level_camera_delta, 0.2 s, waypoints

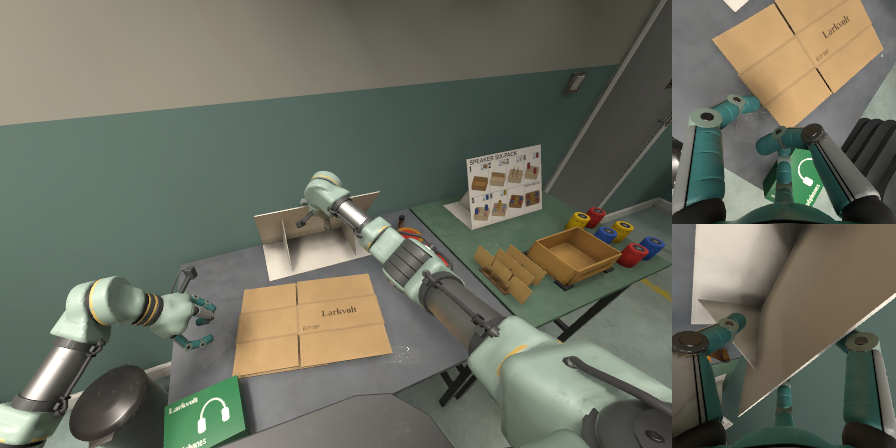R -45 528 696, -7 74 66, -27 -65 71, 74, tips 0 -56 147, 34 20 147, -34 20 147. L -292 593 336, 46 83 32, 88 -48 -1, 52, tips 0 -23 115, 35 -19 147, -34 -19 147. Base. Head -18 40. Camera 762, 0 65 76, 100 0 0

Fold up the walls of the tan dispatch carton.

R500498501499500500499t500502500i500500500m500500500 L500500500500500500501t500500497i500500500m500500500 B500500500
